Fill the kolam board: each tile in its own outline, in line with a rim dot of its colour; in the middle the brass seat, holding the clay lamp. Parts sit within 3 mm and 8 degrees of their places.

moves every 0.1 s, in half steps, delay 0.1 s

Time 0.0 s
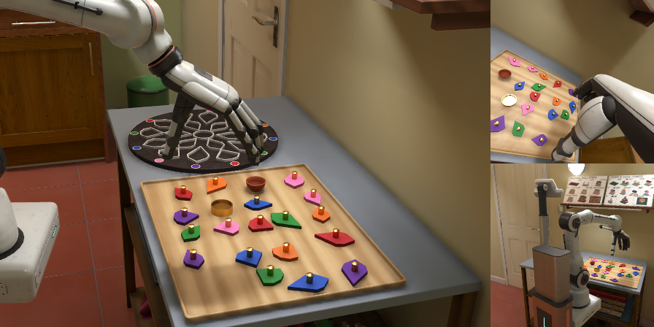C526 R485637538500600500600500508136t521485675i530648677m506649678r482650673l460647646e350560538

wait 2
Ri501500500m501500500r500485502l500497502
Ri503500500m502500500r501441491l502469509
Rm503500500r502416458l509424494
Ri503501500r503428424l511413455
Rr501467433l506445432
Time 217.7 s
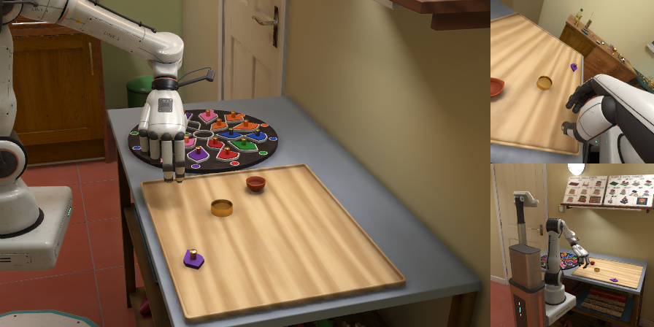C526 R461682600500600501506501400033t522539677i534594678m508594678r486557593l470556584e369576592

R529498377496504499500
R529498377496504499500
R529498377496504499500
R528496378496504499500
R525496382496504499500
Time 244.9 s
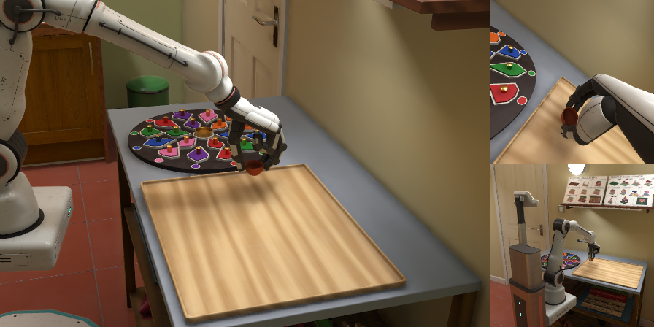C526 R507680624500600500594500533042t521532677i533595678m509596678r486558583l470558575e382578592

R455494592
R450498599
R450498601r499502499
R449500603
R451498602
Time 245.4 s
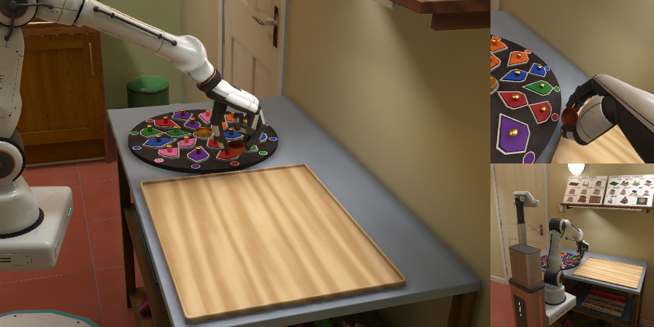C526 R494680651501600499594500534042t521532677i533595678m509596678r486559580l469559573e377577596

R450498601r500502499
R450498599
R449498603
R450498601
R450502599
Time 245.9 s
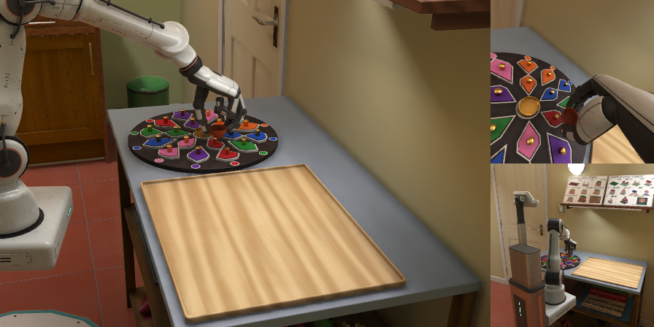C526 R481680679501600499594500533042t521532677i533595678m509596678r486561580l469559572e377578602

R455502592
R464506572
R474506548
R488506523
R495504507
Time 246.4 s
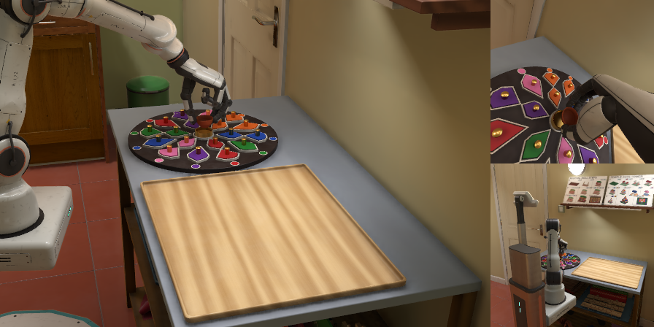C526 R472681696501600499594500533042t521532677i533595678m509596678r486561580l469559572e378579608

R499502497
hold
hold
hold
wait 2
R499496496
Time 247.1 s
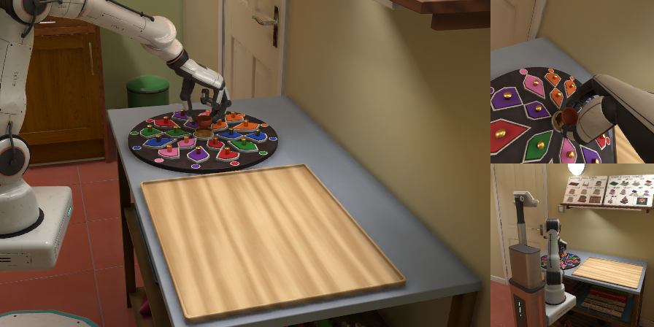C526 R472682696500600500594500534042t521532677i533595678m509596678r486561580l469559572e378579608

hold
hold
hold
R498502499
R497504501
R497508501
